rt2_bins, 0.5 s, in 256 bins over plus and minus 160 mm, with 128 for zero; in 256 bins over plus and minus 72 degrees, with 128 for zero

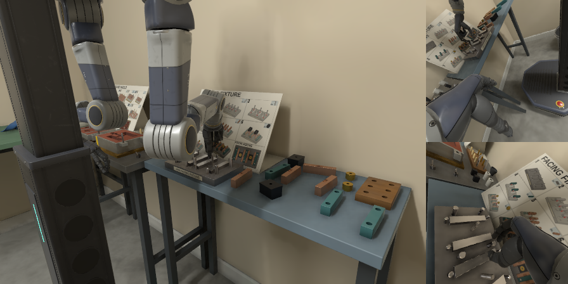R 390 18 884, 2 2 -100, 69 73 3, 27, tips 16 24 124, 23 66 126, 6 65 125, -10 41 63, -22 40 58. L 52 322 837, 0 0 -100, -70 71 0, 96, tips 15 12 123, 21 -106 124, 4 -106 125, -13 -107 122, -28 -104 102. Base. Camera -251 -640 1203, 68 67 -30, 69 -72 -4

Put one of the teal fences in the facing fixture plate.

0 128 109 156 128 128 135 194 128 129 128 128 128 128 128 128 128 128 127 129 128 127 130 128 128 128 128 128 128 0 128 128 128 128 128 128 128 128 128 128 128 128 128 128 128 128 128 128
